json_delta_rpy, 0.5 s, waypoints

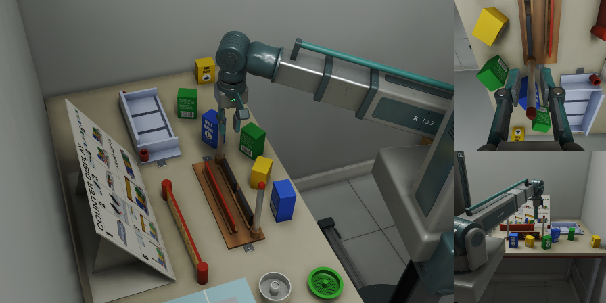R 265 575 1050, 0 0 -100, -18 98 0, 26. Base. Camera -703 764 1963, 69 -13 -71, -15 -99 4

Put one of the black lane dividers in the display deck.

{"arm": {"position": {"x": -15.5, "y": -5.2, "z": -125.2}, "rotation": {"roll": 0.5, "pitch": 0.0, "yaw": 0.9}}, "base": {"forward": -0.1, "left": 0.0, "turn_left": 0.0}}
